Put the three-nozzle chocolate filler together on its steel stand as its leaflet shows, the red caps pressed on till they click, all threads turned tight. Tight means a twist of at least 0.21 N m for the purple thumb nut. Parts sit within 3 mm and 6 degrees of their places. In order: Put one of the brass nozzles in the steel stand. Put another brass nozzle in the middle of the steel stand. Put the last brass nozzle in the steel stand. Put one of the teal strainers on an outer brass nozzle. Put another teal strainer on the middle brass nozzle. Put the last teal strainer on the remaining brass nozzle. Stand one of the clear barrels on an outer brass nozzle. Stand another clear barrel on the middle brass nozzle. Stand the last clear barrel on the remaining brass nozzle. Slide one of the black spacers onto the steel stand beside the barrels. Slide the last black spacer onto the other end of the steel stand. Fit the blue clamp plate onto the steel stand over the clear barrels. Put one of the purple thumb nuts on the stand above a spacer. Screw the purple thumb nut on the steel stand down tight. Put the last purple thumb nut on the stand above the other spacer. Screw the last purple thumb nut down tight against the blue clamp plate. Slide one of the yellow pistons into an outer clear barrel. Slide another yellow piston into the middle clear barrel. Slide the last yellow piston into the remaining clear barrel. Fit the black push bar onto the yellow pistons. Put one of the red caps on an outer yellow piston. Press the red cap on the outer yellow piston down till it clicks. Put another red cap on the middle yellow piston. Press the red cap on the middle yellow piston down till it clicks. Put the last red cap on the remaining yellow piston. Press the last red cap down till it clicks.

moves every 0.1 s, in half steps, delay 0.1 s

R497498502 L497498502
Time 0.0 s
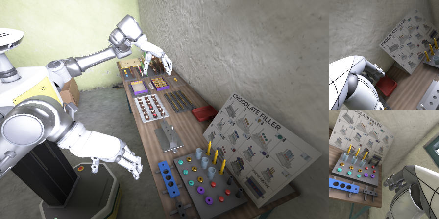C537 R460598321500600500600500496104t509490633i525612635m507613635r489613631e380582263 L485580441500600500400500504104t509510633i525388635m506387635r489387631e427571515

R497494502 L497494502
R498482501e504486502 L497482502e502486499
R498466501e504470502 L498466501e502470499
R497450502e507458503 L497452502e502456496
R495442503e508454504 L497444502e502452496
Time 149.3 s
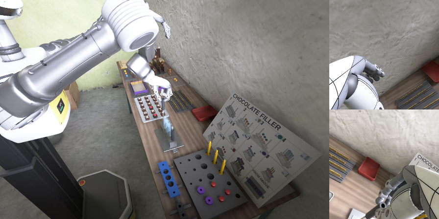C537 R491615433500600499598500521006t517538634i526560636m507561635r489547560e477513357 L487554501500600500406500467104t509510633i525388635m506387635r489387631e397546535

Rt499513496
R499498498502498499500t499513496
R498498497503500498500t499513496
R495500493505500494500t499514496
R495506493t499514496
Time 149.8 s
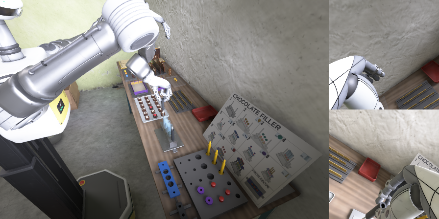C537 R490615433501600501598499522006t517538634i526560636m507560635r489547560e477513357 L487554501500600500406500467104t509510633i525388635m506387635r489387631e396546535

R497510495t499514495
R499512498t499514495
R499512498t499514495
Rt499514496
Rt498513496
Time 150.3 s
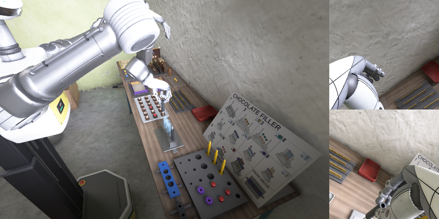C537 R490617433503600502598497522006t517538634i526560636m507561635r489547560e477514358 L487554501500600500406500467104t509510633i525388635m506387635r489387631e396546535

Rt498514496
Rt498514495
Rt498514495
Rt498514495
R499502496t498514495
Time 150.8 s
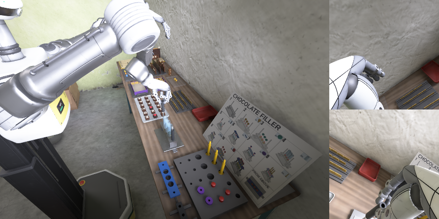C537 R490618432503600502598497522006t517538634i526560636m507561635r489547560e477514358 L486554500500600500406500467104t509510633i525388635m506387635r489387631e396546535

R500506493t498514495
R500510493t498514495
R500510493t498514496
R501508497t498513496
R503506501t498514496
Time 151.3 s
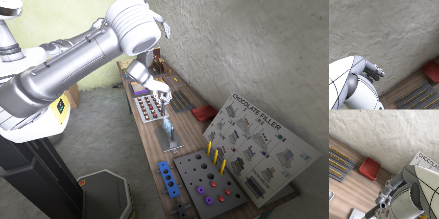C537 R490620432503600502598497522006t517538634i526560636m507561635r489547560e478515358 L487554501500600500406500467104t509510633i525388635m506387635r489387631e396546535

R500506500t498514495
R492506496t498514495
R489510495t498514495
R494514499t498514495
R501524502t498514495
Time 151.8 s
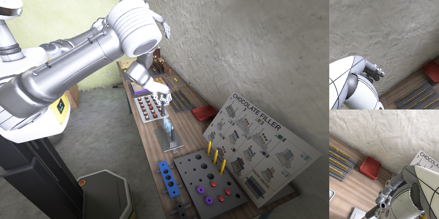C537 R490622432503600502598497522006t517538634i526560636m507561635r489547560e478517359 L487554501500600500406500467104t509510633i525388635m506387635r489387631e396546535

R501534502t498514495
R499548498t498513496
R498560497t497513496
R498562497t497513496e508546526
R498550497t497514495m500495498
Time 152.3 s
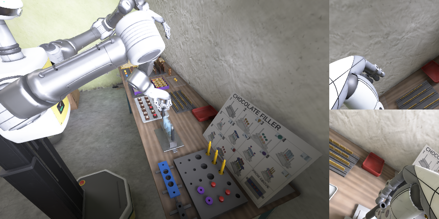C537 R490632432503600502598497522006t517538634i526560636m507561635r489547560e481524363 L487554501500600500406500467104t509510633i525388635m506387635r489387631e396546535

R499532498t497514495
Rt497514495
R498502497t497514496
Rt497514496
Rt497514496
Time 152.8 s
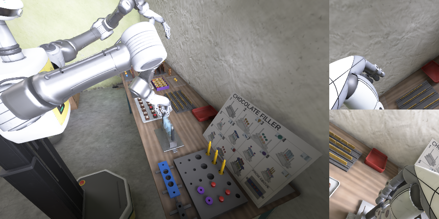C537 R490640432503600502598497522006t517538634i526560636m507561635r489547560e481529366 L487554501500600500406500467104t509510633i525388635m506387635r489387631e397546535

Rt498507498i499496499m500497499
Rt500500499i500499500m500499500
Rt500499500i500501500m500501500
hold
Rt500499500i500501500m500501500
Ri500501500m500502500
Rt499495499i500505499m500506499
Rt499492500i500512499m500511500r500498505
Rt499494500i499510499m500509500r500497507
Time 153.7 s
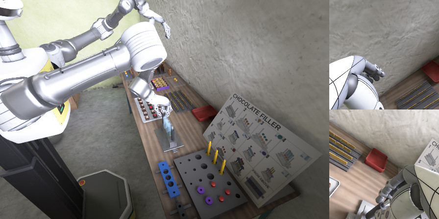C537 R490640432503600502598497522011t516536634i527562636m507563636r489547560e481530366 L487554501500600500406500467104t509510633i525388635m506387635r489387631e397546535

Rt500498500i499505500m500504500r500498508
Rr500499506
hold
R499486498t499496500i500504500m500503500r500500502
R499464496t499492500i500507500m500507500r500500501
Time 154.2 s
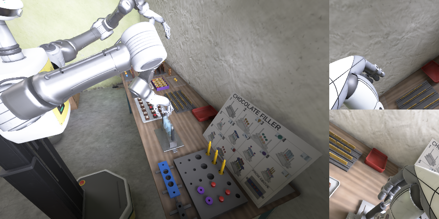C537 R490640432503600502598497522025t515530634i526571635m507572635r489544570e481530366 L487554501500600500406500467104t509510633i525388635m506387635r489387631e397546535

R501442487t498490500i500510500m500510500
R501430473t498489500i500511500m500511500
R502434453500498500500
R503446433498496501500
R505466415498496501500
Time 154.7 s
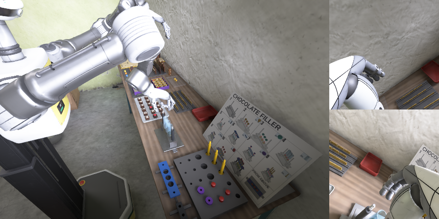C537 R490628429503600502597496522049t513519634i526583635m507584635r489544571e480519358 L486554501500600500406500467104t509510633i525388635m506387635r489387631e397546535

R508482398498496501500e499476406
R508500388498496501500e500488401
R508514388498496501500e499500403
R506526389498496501500e499512403
R506532392498496501500e496518406
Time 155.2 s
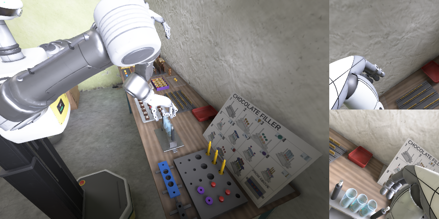C537 R492624403502600502596497526054t513516634i526586635m507586635r489544571e479514333 L487554500500600500406500467104t509510633i525388635m506387635r489387631e396546535

R507538393498496501500e494524407
R507544396498496501500e492528411
R505552397498496501500e491546405
R505556402498496501500e487560395
R506560406498496501500e480572393
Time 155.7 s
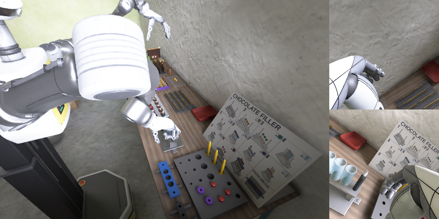C537 R493633379501600501595498530054t513516634i526586635m507586635r489544571e476521308 L487554500500600500406500467104t509510633i525388635m506387635r489387631e396546535

R506566409e474574399
R505572419500498500500e477572421
R504576434500498500500
R501570456500498500500
R499558477
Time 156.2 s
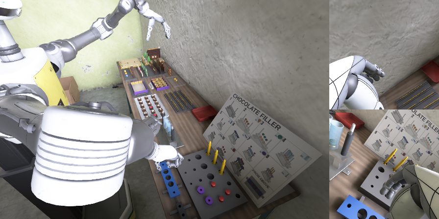C537 R495652355500600500594500533054t513516634i526586635m507586635r489544571e471538286 L487554500500600500406500467104t509510633i525388635m506387635r489387631e396546535

R498536494e506536498
hold
hold
hold
R497498499
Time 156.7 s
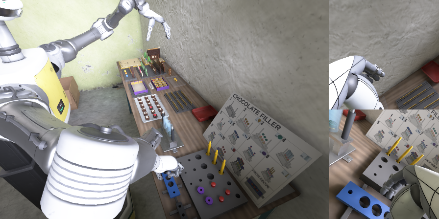C537 R495660352500600500594500533054t513516634i526586635m507586635r489544571e471545284 L487554500500600500406500467104t509510633i525388635m506387635r489387631e397546535

R500502500
R500508500
R497512499
R497514499
R497516499
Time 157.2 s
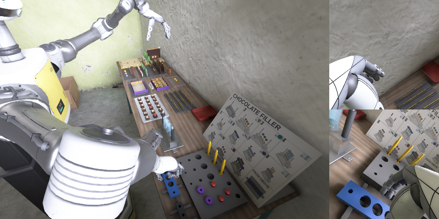C537 R495662352500600500594500533054t513516634i526586635m507586635r489544571e472546285 L487554500500600500406500467104t509510633i525388635m506387635r489387631e397546535

R498516501
R498514501
R497510499
hold
hold
